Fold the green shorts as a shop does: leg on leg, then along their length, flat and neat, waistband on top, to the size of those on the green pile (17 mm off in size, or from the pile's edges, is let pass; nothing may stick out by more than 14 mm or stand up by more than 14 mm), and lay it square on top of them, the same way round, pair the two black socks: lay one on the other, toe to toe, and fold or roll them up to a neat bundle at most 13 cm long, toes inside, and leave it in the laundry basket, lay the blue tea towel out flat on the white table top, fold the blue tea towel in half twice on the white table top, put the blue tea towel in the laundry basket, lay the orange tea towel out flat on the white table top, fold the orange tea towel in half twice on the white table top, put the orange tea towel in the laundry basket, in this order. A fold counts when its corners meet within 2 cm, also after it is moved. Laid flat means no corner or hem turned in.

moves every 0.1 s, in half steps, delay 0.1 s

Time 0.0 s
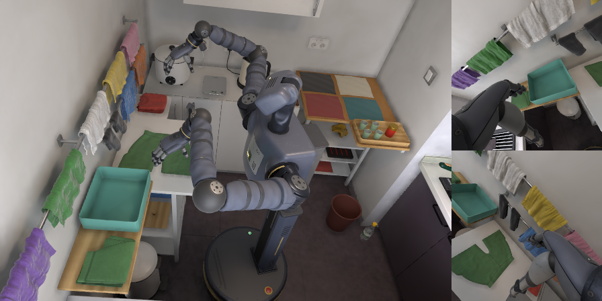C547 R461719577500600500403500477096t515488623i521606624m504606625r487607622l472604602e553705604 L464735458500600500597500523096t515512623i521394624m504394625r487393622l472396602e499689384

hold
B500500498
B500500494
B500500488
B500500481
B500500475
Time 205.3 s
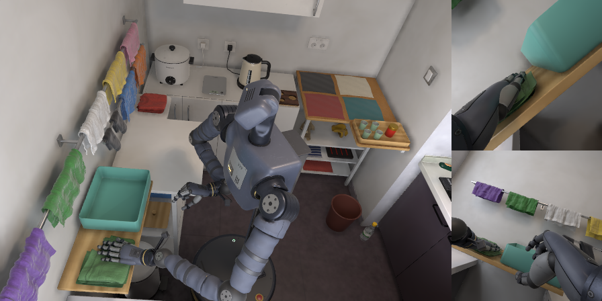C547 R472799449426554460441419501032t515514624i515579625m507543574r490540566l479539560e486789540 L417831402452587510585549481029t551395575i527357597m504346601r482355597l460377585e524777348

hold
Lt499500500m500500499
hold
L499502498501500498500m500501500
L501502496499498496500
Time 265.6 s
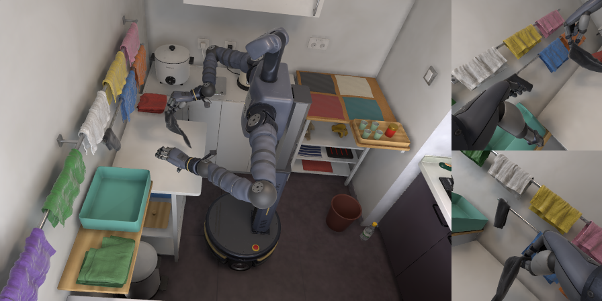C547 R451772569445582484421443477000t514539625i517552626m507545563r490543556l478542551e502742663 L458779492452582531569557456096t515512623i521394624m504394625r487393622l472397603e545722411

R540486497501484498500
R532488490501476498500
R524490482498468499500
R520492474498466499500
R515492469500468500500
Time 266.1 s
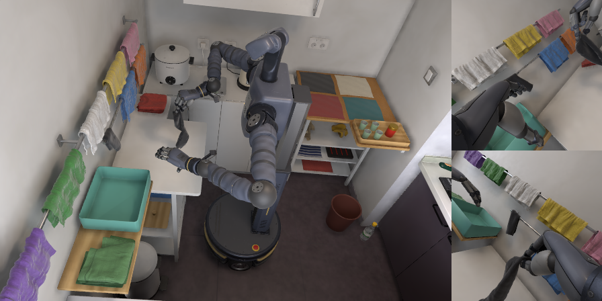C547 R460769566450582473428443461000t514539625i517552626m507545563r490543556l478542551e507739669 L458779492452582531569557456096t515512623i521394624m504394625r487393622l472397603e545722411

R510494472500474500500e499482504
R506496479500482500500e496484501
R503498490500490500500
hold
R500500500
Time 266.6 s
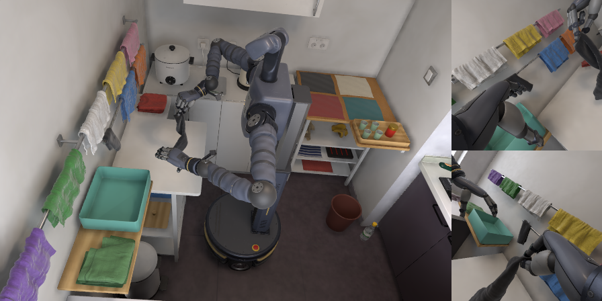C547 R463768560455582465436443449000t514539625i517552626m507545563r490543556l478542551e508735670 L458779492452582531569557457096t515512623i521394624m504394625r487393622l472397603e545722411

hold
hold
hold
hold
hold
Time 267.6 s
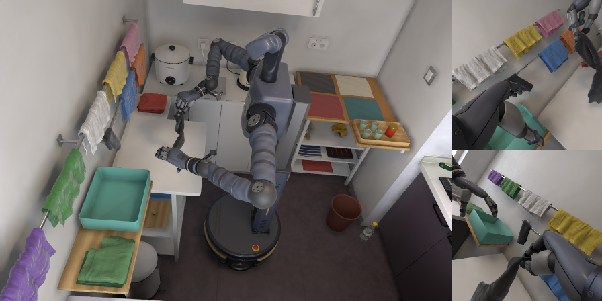C547 R463768560455582465436443449000t514539625i517552626m507545563r490543556l478542551e508735670 L458779492452582531569557456096t515512623i521394624m504394625r487393622l472397603e545722411

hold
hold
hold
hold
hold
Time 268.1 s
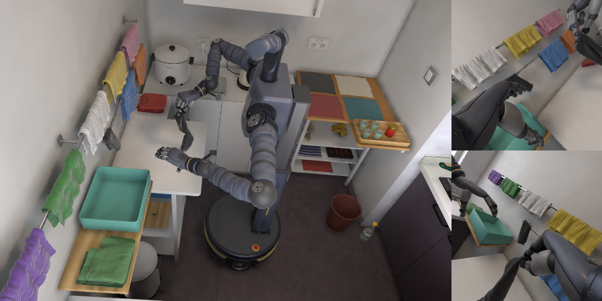C547 R463768560455582465436443449000t514539625i517552626m507545563r490543556l478542551e508735670 L458779492452582531569557456096t515512623i521394624m504394625r487393622l472397603e545722411

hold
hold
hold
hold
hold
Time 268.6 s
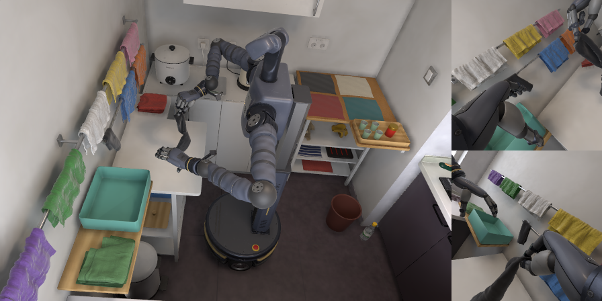C547 R463768560455582465436443449000t514539625i517552626m507545563r490543556l478542551e508735670 L458779492452582531569557456096t515512623i521394624m504394625r487393622l472397603e545722411

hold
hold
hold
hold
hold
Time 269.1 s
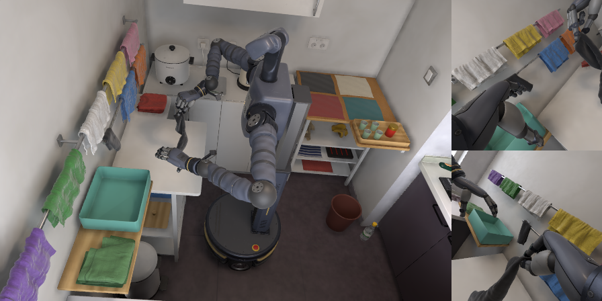C547 R463768560455582465436443449000t514539625i517552626m507545563r490543556l478542551e508735670 L458779492452582531569557456096t515512623i521394624m504394625r487393622l472397603e545722411

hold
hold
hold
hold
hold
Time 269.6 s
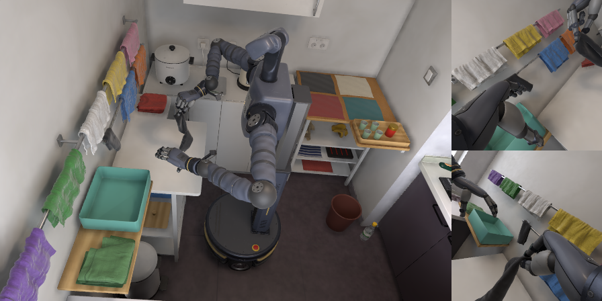C547 R463768560455582465436443449000t514539625i517552626m507545563r490543556l478542551e508735670 L458779492452582531569557456096t515512623i521394624m504394625r487393622l472397603e545722411

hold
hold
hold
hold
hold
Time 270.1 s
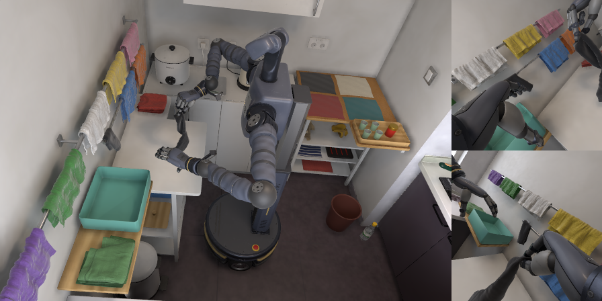C547 R463768560455582465436443449000t514539625i517552626m507545563r490543556l478542551e508735670 L458779492452582531569557456096t515512623i521394624m504394625r487393622l472397603e545722411

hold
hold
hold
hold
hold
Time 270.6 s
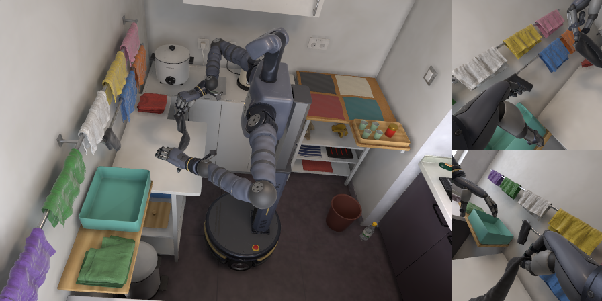C547 R463768560455582465436443449000t514539625i517552626m507545563r490543556l478542551e508735670 L458779492452582531569557456096t515512623i521394624m504394625r487393622l472397603e545722411

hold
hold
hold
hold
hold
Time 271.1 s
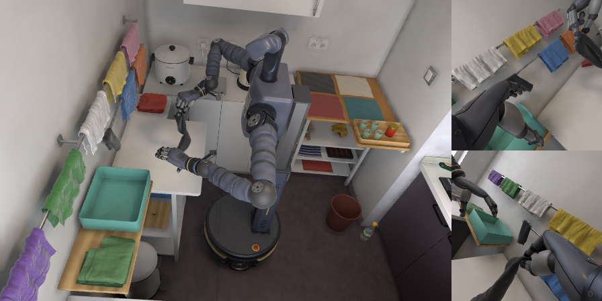C547 R463768560455582465436443449000t514539625i517552626m507545563r490543556l478542551e508735670 L458779492452582531569557456096t515512623i521394624m504394625r487393622l472397603e545722411

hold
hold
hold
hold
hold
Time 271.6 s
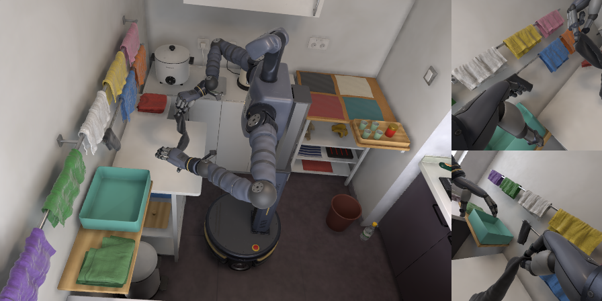C547 R463768560455582465436443449000t514539625i517552626m507545563r490543556l478542551e508735670 L458779492452582531569557456096t515512623i521394624m504394625r487393622l472397603e545722411

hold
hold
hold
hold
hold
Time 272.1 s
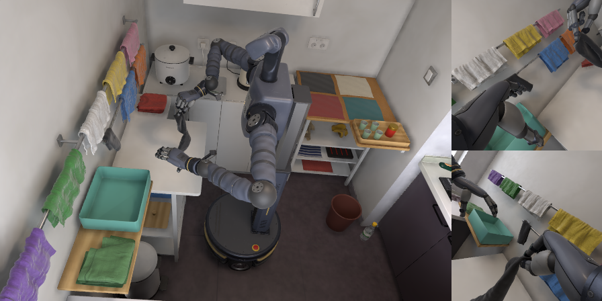C547 R463768560455582465436443449000t514539625i517552626m507545563r490543556l478542551e508735670 L458779492452582531569557456096t515512623i521394624m504394625r487393622l472397603e545722411

L492486498497498495500
L487472496496496493500
L484462498494496490500
L482460497494496490500
L483460495495496488500
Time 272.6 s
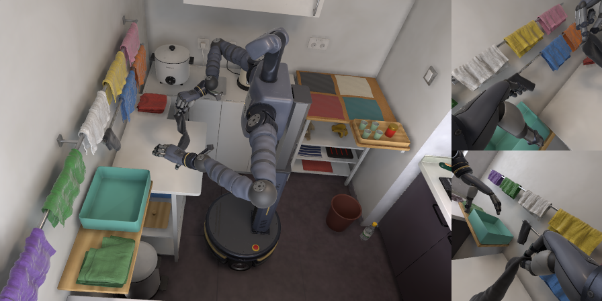C547 R463768560455582465436443449000t514539625i517552626m507545563r490543556l478542551e508735670 L455773491455585527574552457096t515512623i521394624m504394625r487393622l472397603e545721411

L481458495493494488500
L477452494492494485500
L474446495492494483500
L471438494491494481500
L467430493489494480500
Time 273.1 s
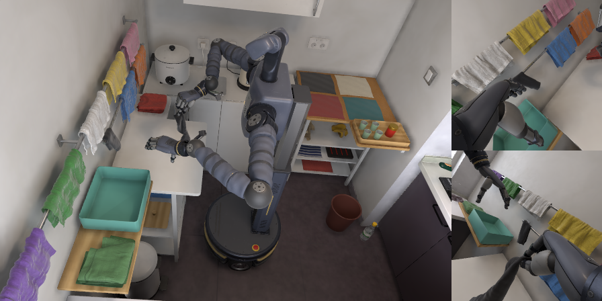C547 R463768560455582465436443449000t514539625i517552626m507545563r490543556l478542551e508735670 L449760489466592519582539458096t515512623i521394624m504394625r487393622l472397603e542722411

L467424493489494478500
L465424492489492478500e409538529
L465426492489492478500
L467430493489492478500
L474442495490494483500
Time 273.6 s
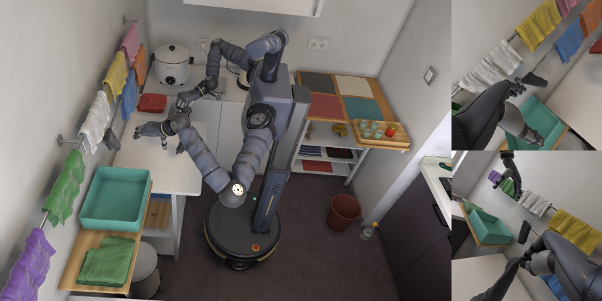C547 R463768560455582465436443449000t514539625i517552626m507545563r490543556l478542551e508736670 L441743487482598509589520460096t515512623i521394624m504394625r487393622l472397603e521731417

L482456497491496487500
L490474497494496492500
L497490497
hold
hold
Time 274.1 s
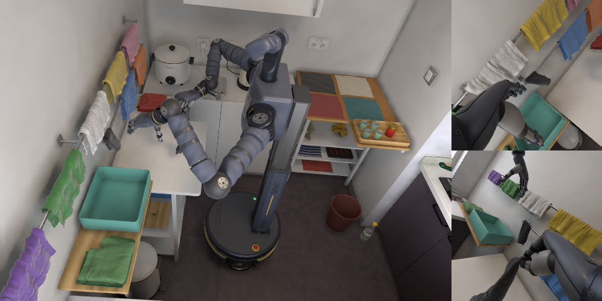C547 R463768560455582465436443449000t514539625i517552626m507545563r490543556l478542551e508736670 L437733486492600503592508463096t515512623i521394624m504394625r487393622l472397603e507729423

hold
hold
hold
hold
hold
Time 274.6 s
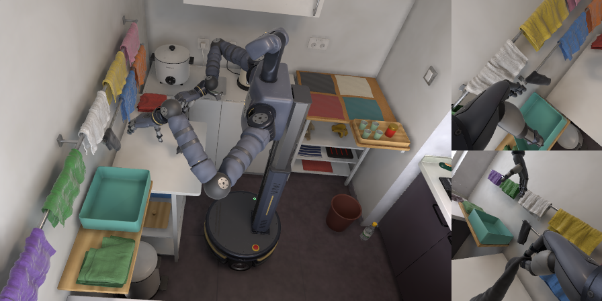C547 R463768560455582465436443449000t514539625i517552626m507545563r490543556l478542551e508736670 L437733485492600503592509463096t515512623i521394624m504394625r487393622l472397603e508730423

hold
hold
hold
hold
hold
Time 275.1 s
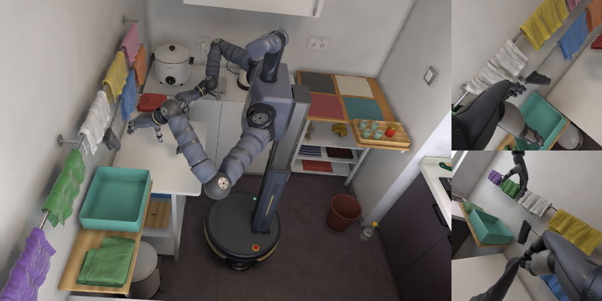C547 R463768560455582465436443449000t514539625i517552626m507545563r490543556l478542551e508736670 L437733485492600503592509463096t515512623i521394624m504394625r487393622l472397603e508730423

hold
hold
hold
hold
hold
hold
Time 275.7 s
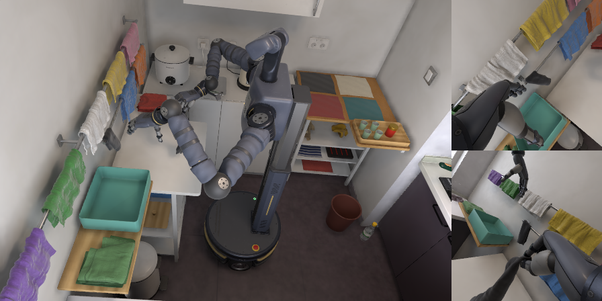C547 R463768560455582465436443449000t514539625i517552626m507545563r490543556l478542551e508736670 L437733485492600503592509463096t515512623i521394624m504394625r487393622l472397603e508730423

hold
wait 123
R502500499501496498500
R503500497503492497500
R506500493505486497500
R508498492505482495500
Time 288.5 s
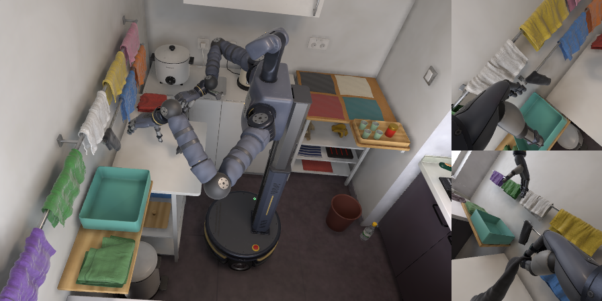C547 R463768559457583464436444447000t514539625i517552626m507545563r490543556l478542551e508734670 L437733485492600503592509463096t515512623i521394624m504394625r487393622l472397603e508730423

R509500490506480493500
R509500490508480494500
R511500491507480496500
R511502489507480496500
R510504488508478494500
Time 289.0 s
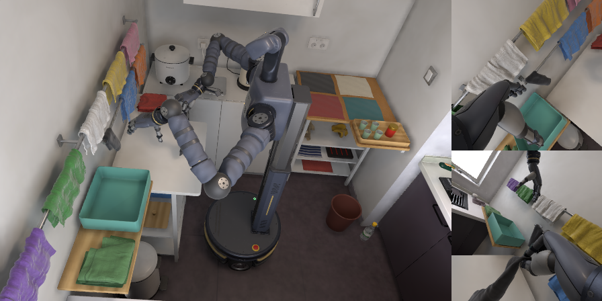C547 R466768557467587463445450433000t513539625i517552626m507545563r490543556l478542551e507727671 L437733485492600503592509463096t515512623i521394624m504394625r487393622l472397603e508730423

R510504488508478494500
R510504488506478493500e485446488
R510504488506478493500e483442485
R510504488508480494500
R511506489508480494500
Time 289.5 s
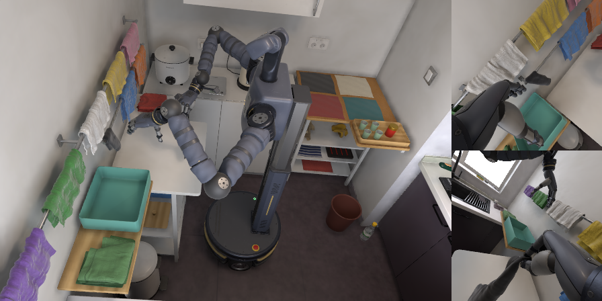C547 R469769554478590463456457421000t513539625i517552626m507545563r490543556l478542551e503715667 L437733485492600503592509463096t515512623i521394624m504394625r487393622l472397603e508729423

R512512487508482494500
R511518484507484496500
R510528486509486496500
R510534488509488496500
R504532493509492496500
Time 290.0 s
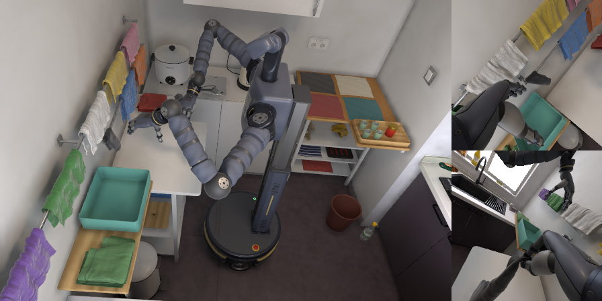C547 R472774550489594468469466411000t513539625i517552626m507545563r490543556l478542551e497704659 L437733485492600503592509463096t515512623i521394624m504394625r487393622l472397603e508729423

R499530498509494496500
R491528504509496498500
R483528508509496498500
R478524511509496496500
R474522512509496496500
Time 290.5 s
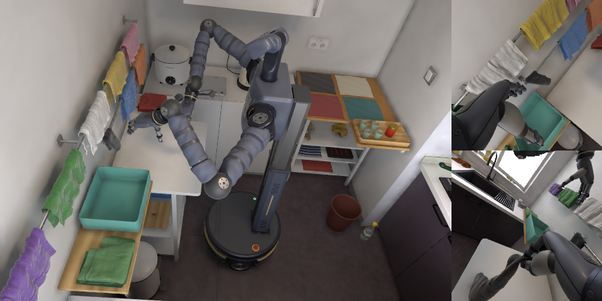C547 R471782550493597475473474407000t513539625i517552626m507545563r490543556l478542551e492700652 L437733485492600503592509463096t515512623i521394624m504394625r487393622l472397603e508729423

R476518512509498498500
R480512511
R490504508502498501500
hold
hold
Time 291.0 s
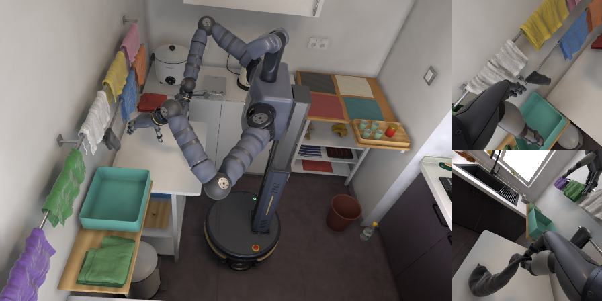C547 R466786553495598481475480405000t513539625i517552626m507545563r490543556l478542551e490693644 L437733485492600503592509463096t515512623i521394624m504394625r487393622l472397603e508729423

hold
hold
hold
hold
hold
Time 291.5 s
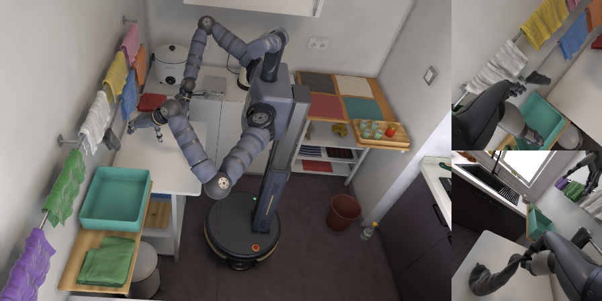C547 R466786553495598481476480405000t513539625i517552626m507545563r490543556l478542551e490693644 L437733485492600503592509463096t515512623i521394624m504394625r487393622l472397603e508729423

hold
hold
hold
hold
hold
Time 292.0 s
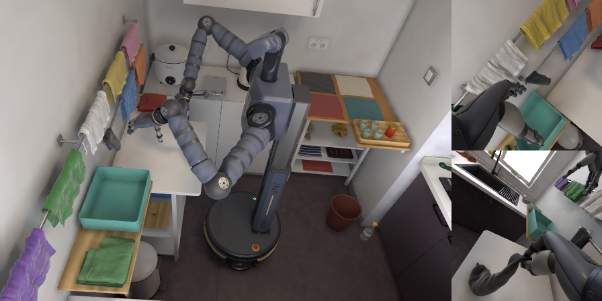C547 R466786553495598481476480405000t513539625i517552626m507545563r490543556l478542551e490693644 L437733485492600503592509463096t515512623i521394624m504394625r487393622l472397603e508729423

hold
hold
hold
hold
hold
hold
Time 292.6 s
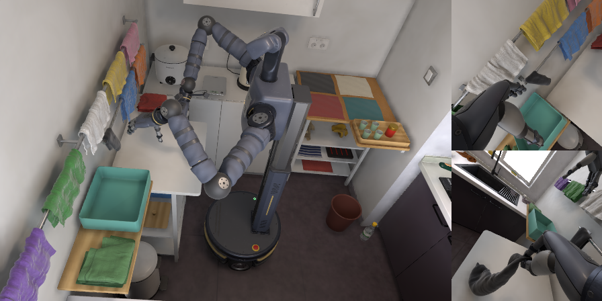C547 R466786553495598481476480405000t513539625i517552626m507545563r490543556l478542551e490693644 L437733485492600503592509463096t515512623i521394624m504394625r487393622l472397603e508729423

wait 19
R495506503502500499500
R490512506504500499500
R486520506507498498500
R481524507509496498500
R478528511511496499500
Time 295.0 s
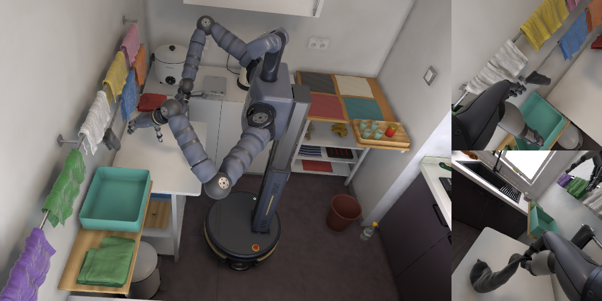C547 R463789555496599484476484404000t513540625i517552626m507545563r490543556l478542551e489691641 L437733485492600503592509463096t515512623i521394624m504394625r487393622l472397603e508729423

R476528512511496497500e487490457
R476530512511496497500e486502467
R476530512511496497500e486514477
R476530512513496499500e486516482
R476528512513498499500e488518484
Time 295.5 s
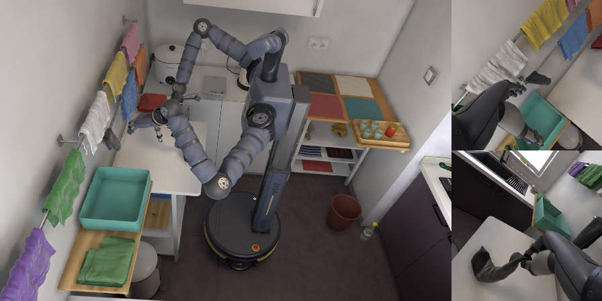C547 R457797558499600494480494402000t513540625i517552626m507545563r490543556l478542551e485691631 L437733485492600503592509463096t515512623i521394624m504394625r487393622l472397603e508729423

R476528512513498497500e488518484
R476528510513496497500e486520482
R476530510513496497500e487520480
R476530510513496499500e487522480
R474528512513496499500e488522482
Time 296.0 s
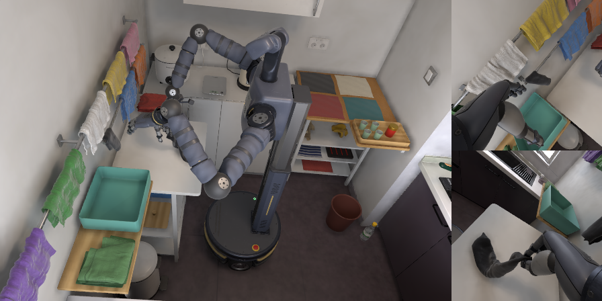C547 R450805561501600506483506402000t513540625i517552626m507545563r490543556l478542551e481696626 L437733485492600503592509463096t515512623i521394624m504394625r487393622l472397603e508729423

R474528512511496499500e489522480
R475528510511496497500e488524476
R475528508513498497500e488524476
R475528508513496499500e489526478
R475528508513496499500e491528481
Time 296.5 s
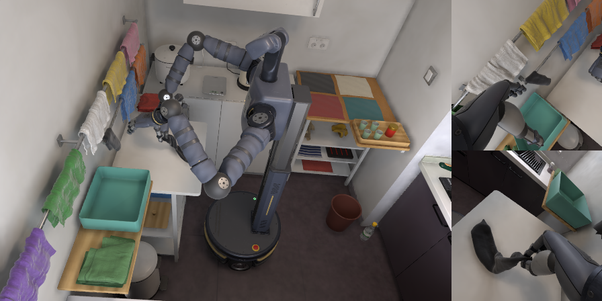C547 R443813564503598517486517402000t513540625i517552626m507545563r490543556l478542551e478702621 L437733485492600503592509463096t515512623i521394624m504394625r487393622l472397603e508729423

R473528507511498499500
R473528507509498498500e491534481
R473528507508498500500e491540487
R474528505510498501500e494540490
R474528505510498501500e494542486
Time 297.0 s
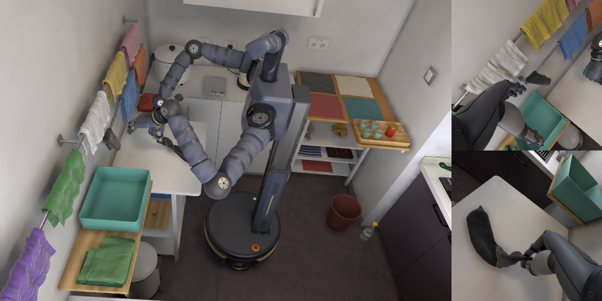C547 R436820566503596526489526404000t513540625i517552626m507545563r490543556l478542551e476711616 L437733485492600503592509463096t515512623i521394624m504394625r487393622l472397603e508729423

R471528507510498501500e495544486
R471526507508498500500e495546488
R472528505509496498500e498552483
R472526505511496499500e500552479
R472528505510498501500e502552478
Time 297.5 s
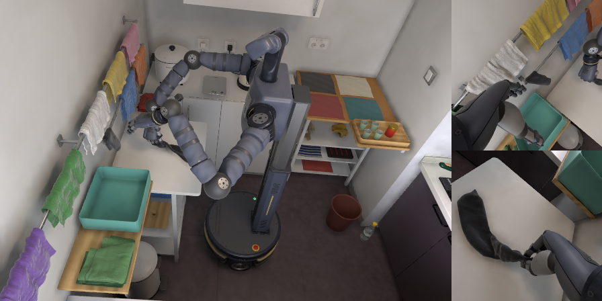C547 R429828568503594535492535407000t512540625i517552626m507545563r490543556l478542551e475724613 L437733485492600503592509463096t515512623i521394624m504394625r487393622l472397603e508730423

R472526503508498500500e504554476
R474524503508498500500e504550470
R479520502506498500500e506542471
R484514500504498501500e504534476
R492506500502500501500
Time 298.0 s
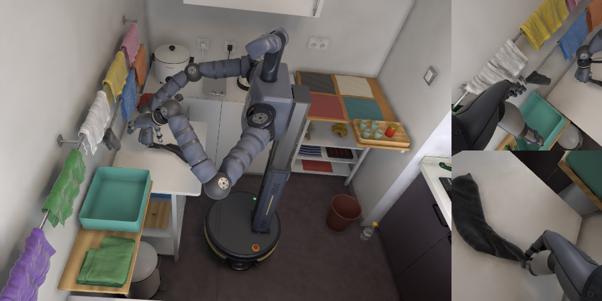C547 R422834569503591541494542409000t512540625i517552626m507545563r490543556l478542551e476737606 L437733485492600503592509463096t515512623i521394624m504394625r487393622l472397603e508729423

R498502501502500501500
hold
hold
hold
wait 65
R501500496
